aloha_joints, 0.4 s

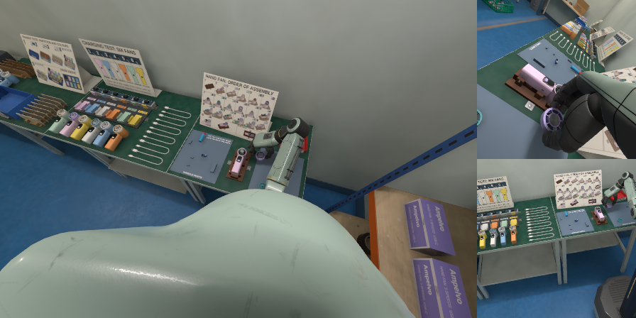R joints 7 21 89 40 -110 -83, 570 66 887, 0 1 -100, -1 100 1, 43, tips 20 22 149, 31 84 150, 8 84 150, -14 51 68. Torso joints 686. Base. Head 19 60. Camera 93 21 1649, 47 16 -87, 32 -95 0
[0.114, 0.364, 1.557, 0.698, -1.919, -1.448, 0.37, 0.020, 0.022, 0.149, 0.031, 0.084, 0.150, 0.008, 0.084, 0.150, -0.014, 0.051, 0.068, 0.686, 0.000, 0.000, 0.000, 0.327, 1.047]

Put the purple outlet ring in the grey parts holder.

[0.184, 0.352, 1.439, 0.670, -1.854, -1.596, 0.24, 0.021, 0.035, 0.147, 0.030, 0.075, 0.148, 0.008, 0.077, 0.148, -0.014, 0.051, 0.067, 0.686, 0.000, 0.000, 0.000, 0.324, 1.047]
